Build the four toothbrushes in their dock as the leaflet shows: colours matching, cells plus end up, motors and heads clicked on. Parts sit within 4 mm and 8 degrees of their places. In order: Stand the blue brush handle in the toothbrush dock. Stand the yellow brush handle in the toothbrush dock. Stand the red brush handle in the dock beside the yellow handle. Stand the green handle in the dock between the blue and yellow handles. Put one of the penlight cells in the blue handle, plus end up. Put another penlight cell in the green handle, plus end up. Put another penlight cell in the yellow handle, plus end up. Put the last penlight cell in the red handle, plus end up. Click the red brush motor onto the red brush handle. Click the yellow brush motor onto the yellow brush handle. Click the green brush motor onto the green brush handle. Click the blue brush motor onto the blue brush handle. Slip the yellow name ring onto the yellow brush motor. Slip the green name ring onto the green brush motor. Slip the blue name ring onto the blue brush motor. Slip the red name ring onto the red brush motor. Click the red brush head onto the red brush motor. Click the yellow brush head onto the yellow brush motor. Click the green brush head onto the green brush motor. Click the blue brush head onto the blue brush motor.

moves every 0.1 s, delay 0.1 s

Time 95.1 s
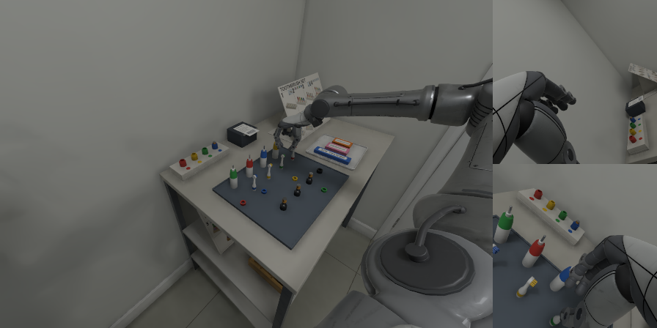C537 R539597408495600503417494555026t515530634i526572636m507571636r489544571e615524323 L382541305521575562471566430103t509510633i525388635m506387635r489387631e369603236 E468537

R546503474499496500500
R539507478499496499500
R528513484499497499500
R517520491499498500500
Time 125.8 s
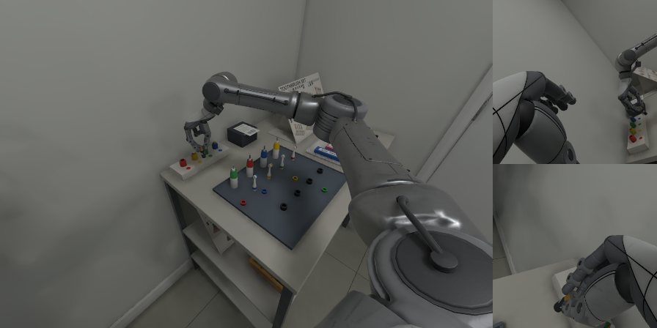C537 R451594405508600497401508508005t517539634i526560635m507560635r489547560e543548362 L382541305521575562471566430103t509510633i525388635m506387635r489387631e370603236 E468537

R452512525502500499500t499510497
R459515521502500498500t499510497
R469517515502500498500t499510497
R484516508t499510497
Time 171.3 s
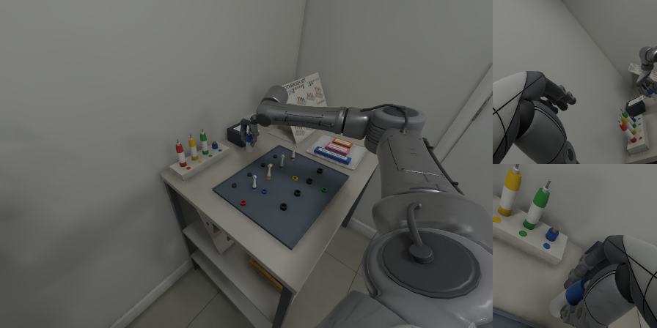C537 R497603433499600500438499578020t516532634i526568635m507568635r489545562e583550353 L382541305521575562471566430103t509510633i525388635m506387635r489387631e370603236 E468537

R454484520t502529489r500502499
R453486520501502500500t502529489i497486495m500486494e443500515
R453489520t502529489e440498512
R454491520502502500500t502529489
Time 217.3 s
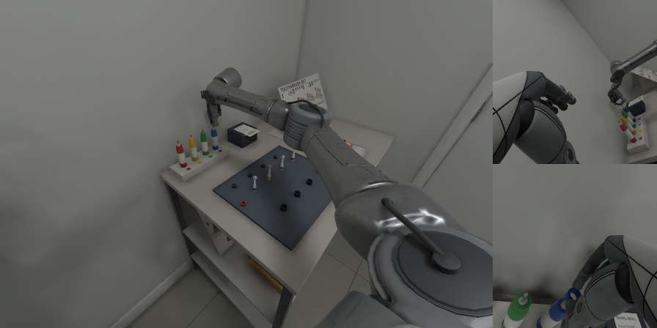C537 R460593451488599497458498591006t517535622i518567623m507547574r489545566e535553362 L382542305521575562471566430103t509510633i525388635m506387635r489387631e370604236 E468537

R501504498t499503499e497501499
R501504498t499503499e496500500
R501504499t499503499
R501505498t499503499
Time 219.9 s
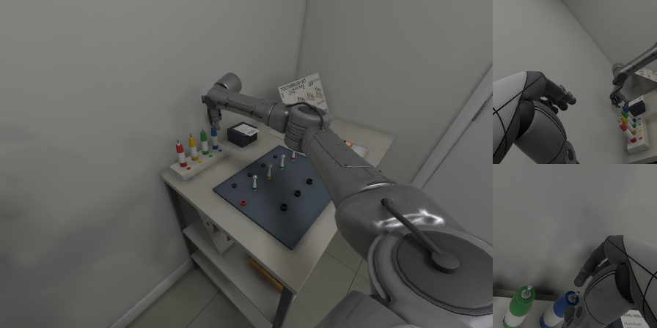C537 R460595450488599497457497590017t516527622i517574624m507547579r489544570e537552362 L382541305521575562471566430103t509510633i525388635m506387635r489387631e370603236 E468537

R509485478500495500500
R514496466500494500500
R519503458500493500500e547503497
R521508453500493500500e549502494
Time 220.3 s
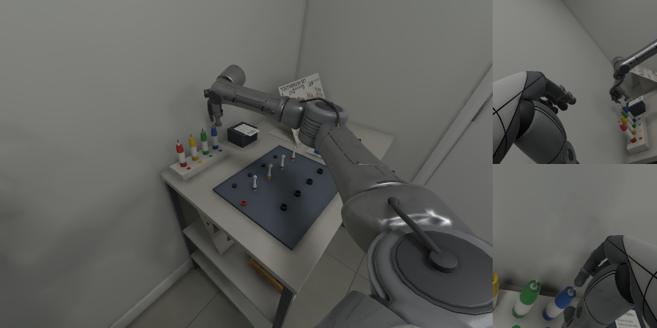C537 R464590440489599498451496587017t516527622i517574624m507547580r489544571e554551362 L382541305521575562471566430103t509510633i525388635m506387635r489387631e370603236 E468537

R521512450499493500500
R521514450498493500500
R520515451498493500500
R520516451499493500500
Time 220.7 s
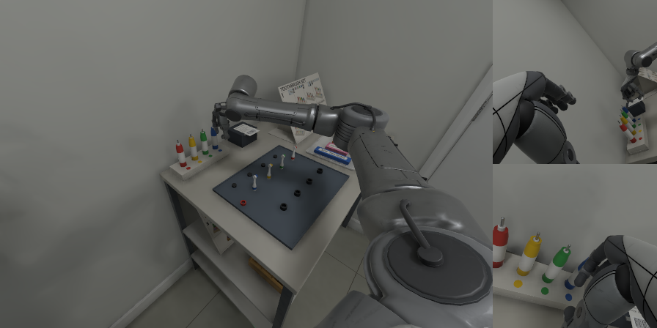C537 R473595420489599497443496582017t516527622i517574624m507547580r489544571e574553357 L382541305521575562471566430103t509510633i525388635m506387635r489387631e370603236 E468537

R520516451499494499500
R521517452499494499500e531498486
R520518452498494500500e530496485
R520520452498493500500
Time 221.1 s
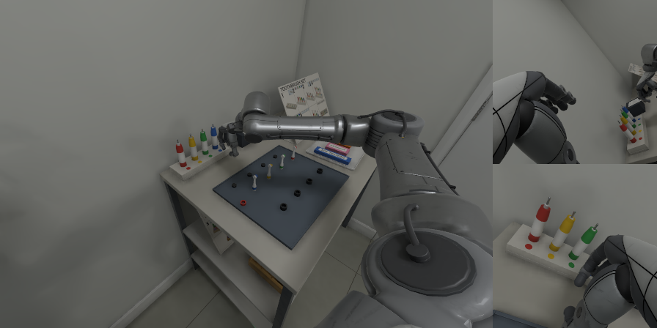C537 R481602400490599497436496577017t516527622i517574624m507547580r489544571e589552350 L382541305521575562471566430103t509510633i525388635m506387635r489387631e370603236 E468537

R520521453499493500500
R519521454499493500500
R519523454499493499500
R517525459499493499500
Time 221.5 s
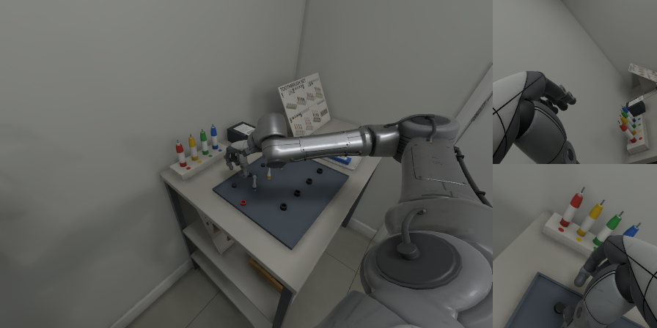C537 R489610381490599496429496570017t516527622i517574624m507547580r489544571e600552343 L382541305521575562471566430103t509510633i525388635m506387635r489387631e370603236 E468537

R513525467499494500500
R508522478499495500500
R504517489
R501511496
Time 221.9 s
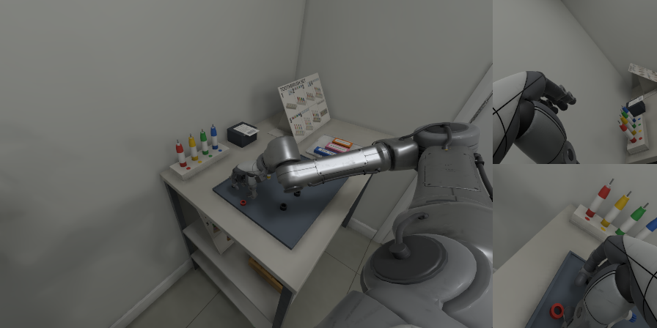C537 R494619370491599495424497565017t516527622i517574624m507547580r489544571e604554340 L382541305521575562471566430103t509510633i525388635m506387635r489387631e369603236 E468537

hold
hold
hold
hold
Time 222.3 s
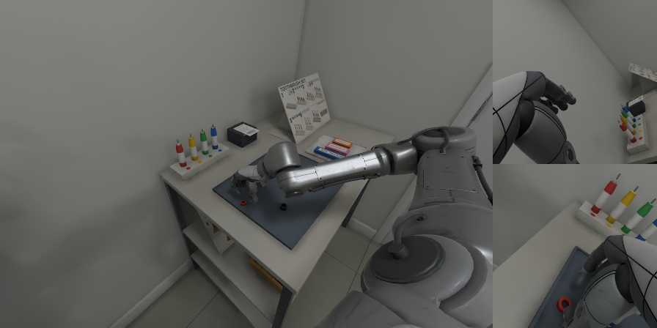C537 R494622369491599494423497564017t516527622i517574624m507547580r489544571e604556339 L382541305521575562471566430103t509510633i525388635m506387635r489387631e370603236 E468537

hold
R500499500
hold
hold
R500499499
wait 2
R500503499
R500508499
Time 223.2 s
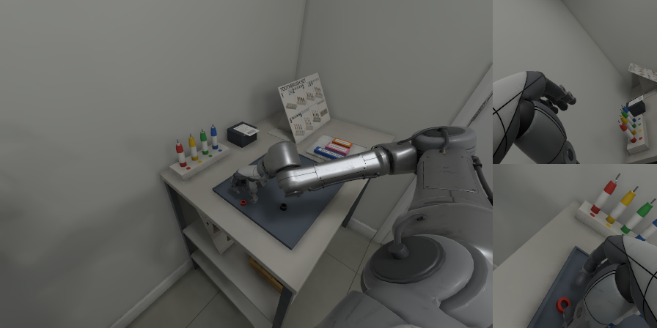C537 R494622369491599494423497564017t516527622i517574624m507547580r489544571e604556339 L382541305521575562471566430103t509510633i525388635m506387635r489387631e370603236 E468537

R500513498
R500516498
R501514499
R501509500
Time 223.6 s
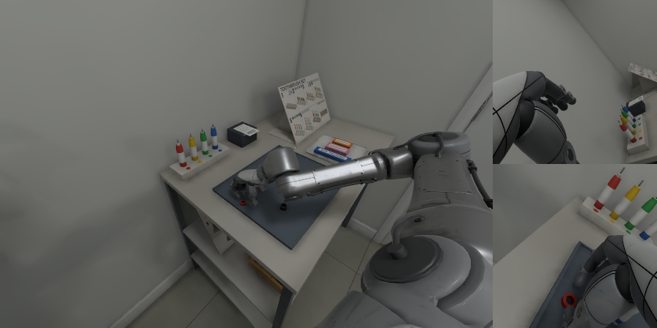C537 R494628369491599494423497564017t516527622i517574624m507547580r489544571e604560339 L382541305521575562471566430103t509510633i525388635m506387635r489387631e370603236 E468537

hold
R500501498
hold
hold
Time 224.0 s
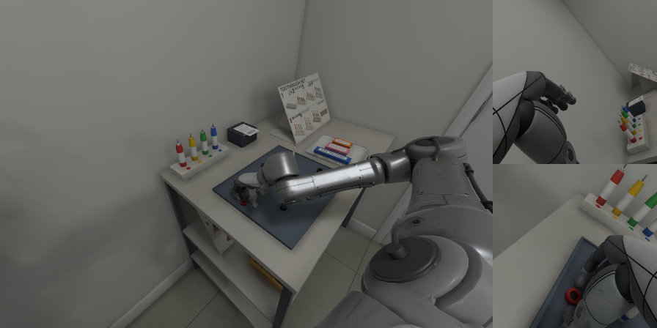C537 R494630369491599494423497564017t516527622i517574624m507547580r489544571e604562339 L382541305521575562471566430103t509510633i525388635m506387635r489387631e370603236 E468537

R500499499
hold
Rt500503500i500497500
Rt501505500i501495500
R501500499i501495500
Rt501505500i501495500
Rt501505500i501495500
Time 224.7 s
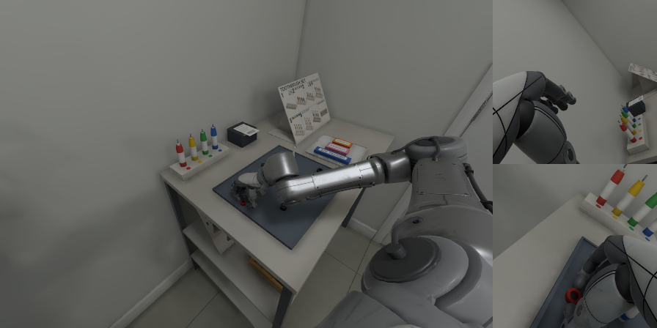C537 R494630369491599494423497564011t517532622i518570624m507547580r489544571e604562339 L382541305521575562471566430103t509510633i525388635m506387635r489387631e370603236 E468537

Rt501505500i500495500
Rt500501499i500498499
Rt500502499i500497498m500500498r500500498
Rm500500497r500500497
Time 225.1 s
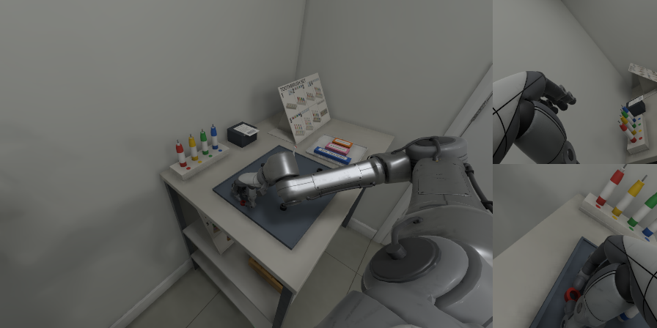C537 R494630369491599494423497564007t517534623i518568624m507547580r489544571e604562339 L382541305521575562471566430103t509510633i525388635m506387635r489387631e370603236 E468537

Rt500504499i500496499m500500496r500500497
Rm500500497r500500497
hold
R500499499m500500498r500501498
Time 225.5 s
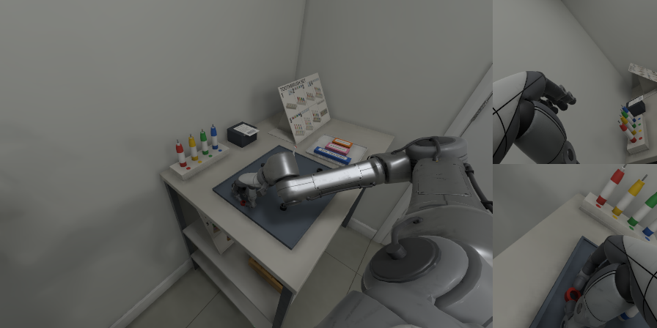C537 R494630369491599494423497564007t517534622i518567624m507547576r489544567e604562339 L382541305521575562471566430103t509510633i525388635m506387635r489387631e370603236 E468537

R500497499
R500494499
R500490499
R497485501
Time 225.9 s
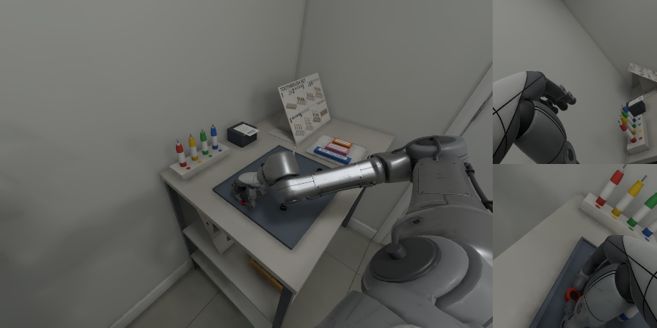C537 R494629369491599494423497564007t517534622i518567624m507547574r489545566e604561339 L382541305521575562471566430103t509510633i525388635m506387635r489387631e370603236 E468537

R491478506
R484474511500499500500
R479475514e480490516
R476477516500499500500e477494517
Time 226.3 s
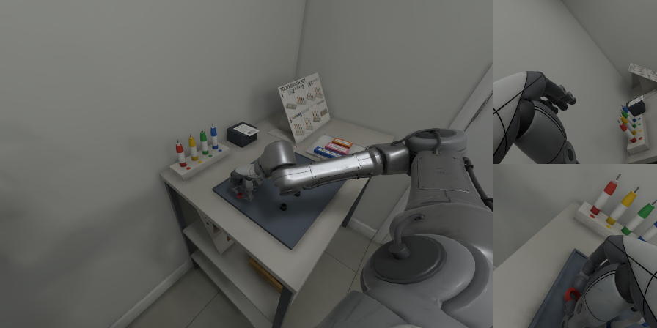C537 R490620373491599494423497564007t517534622i518567624m507547574r489545566e599557343 L382541305521575562471566430103t509510633i525388635m506387635r489387631e369603236 E468537

R475478518
R475479518500499500500
R475479518501498500500
R475480518
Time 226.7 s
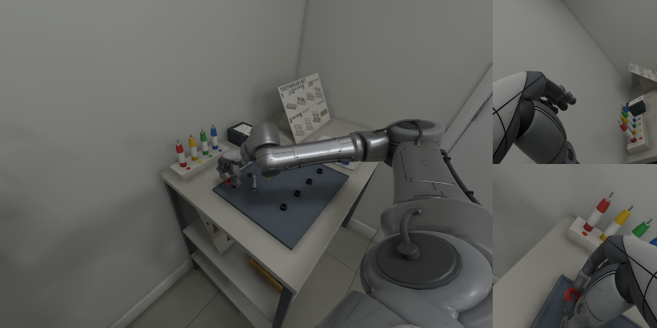C537 R479612381492599493422498562007t517534622i518567624m507547574r489545566e589556350 L382541305521575562471566430103t509510633i525388635m506387635r489387631e370603236 E468537

R474481518
R474481518500499500500
R474482518
R474482519
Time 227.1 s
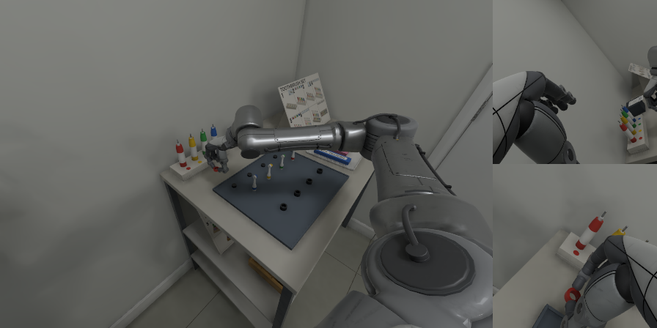C537 R468604389492599493421498561007t517534622i518567624m507547574r489545566e577555355 L382541305521575562471566430103t509510633i525388635m506387635r489387631e370603236 E468537

R473483519
R473483519501499501500
R474483519e468495509
R474483519501499500500e467492508
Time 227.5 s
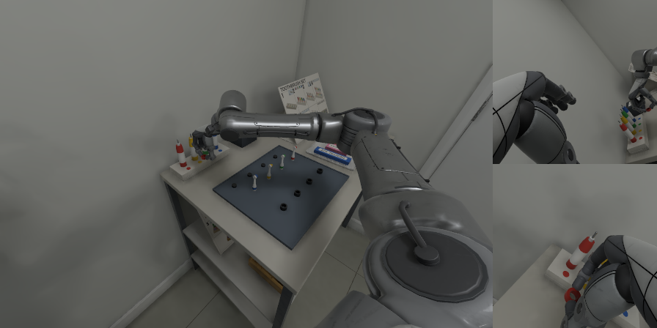C537 R458598396492599493420498560007t517534622i518567624m507547574r489545566e568554359 L382541305521575562471566430103t509510633i525388635m506387635r489387631e370603236 E468537

R474484519
R473485519
R473485520501499501500
R473486520
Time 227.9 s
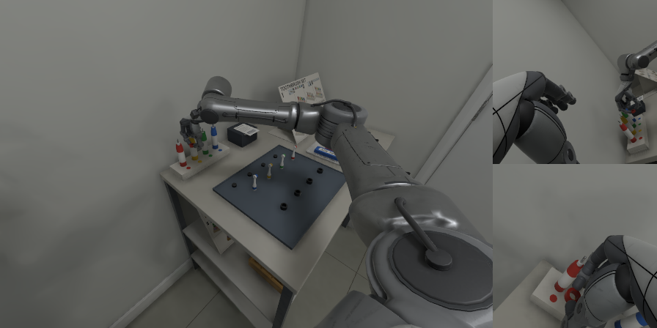C537 R445590406492599493419498559007t517534622i518567624m507547574r489545566e550550362 L382540305521575562471566430103t509510633i525388635m506387635r489387631e370603236 E468537

R473488520501499500500
R474493519501499500500
R477499516
R484505511t500503500i501496499
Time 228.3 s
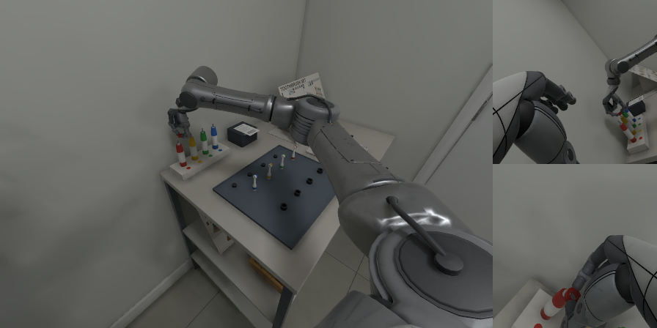C537 R433587415492599492418498557007t517534622i518567624m507547574r489545566e534549362 L382541305521575562471566430103t509510633i525388635m506387635r489387631e370603236 E468537

R493509505t500503500
R500508501t500503499
R502504500501499501500t499504499
Rt499504499
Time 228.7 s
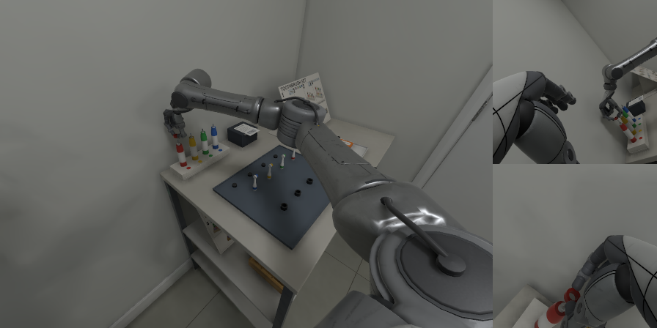C537 R430590417492599493418498558007t517534623i519566624m507547574r489545566e531550362 L382541305521575562471566430103t509510633i525388635m506387635r489387631e370603236 E468537

hold
hold
hold
hold
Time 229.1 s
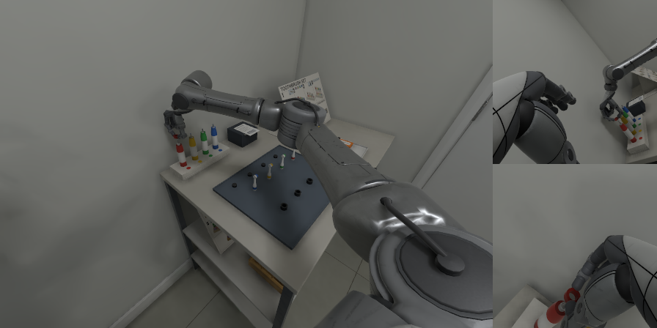C537 R430590417492599494418497557007t517534623i519567624m507547574r489545566e531551362 L382540305521575562471566430103t509510633i525388635m506387635r489387631e370603236 E468537

R502499499
hold
R502499499
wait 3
R501500499499500499500
R501501499498500499500
R501501499498500499500
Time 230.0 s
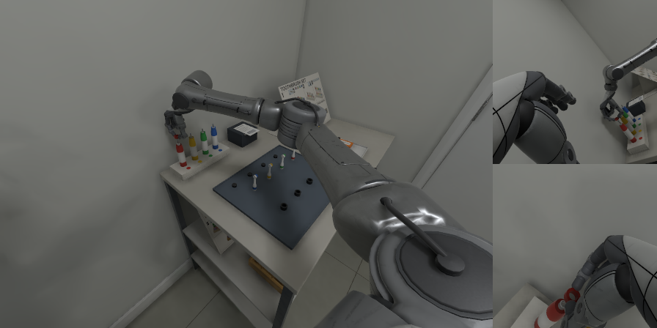C537 R430590418492599492418498557007t517534623i519567624m507547574r489545566e531550362 L382540305521575562471566430103t509510633i525388635m506387635r489387631e370603236 E468537

R501500499498500499500
R501502499
R501504499
R501505499
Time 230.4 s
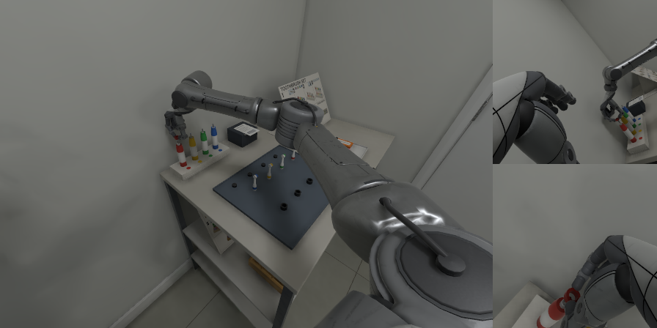C537 R430592417493599490418500557007t517534623i519567624m507547574r489545566e530550362 L382541305521575562471566430103t509510633i525388635m506387635r489387631e370603236 E468537

R501505499
R501505499
R501504499
R501504499e497500499
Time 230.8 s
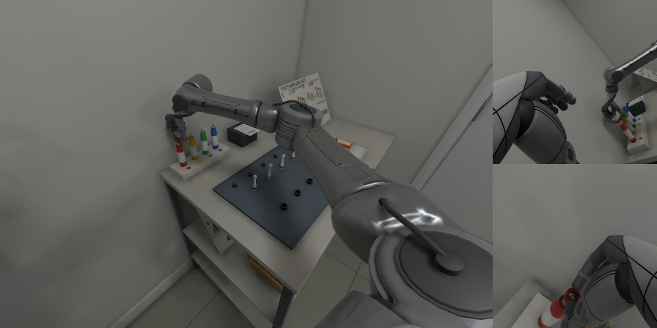C537 R430594418493599490418500557007t517534623i519567624m507547574r489545566e530552362 L382540305521575562471566430103t509510633i525388635m506387635r489387631e370603236 E468537

R501505499
R501504499
R501505498
R501504499
